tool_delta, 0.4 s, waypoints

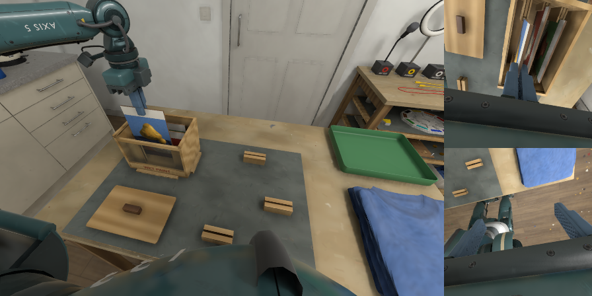R 352 9 101, 0 100 0, 98 0 -22, 110. L -222 272 425, 0 100 -1, 22 1 98, 3. Base. Head 13 45. Camera 523, 0 70 71, 100 0 0

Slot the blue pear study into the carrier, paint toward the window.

R500500500 L500501550500500500497 E499500
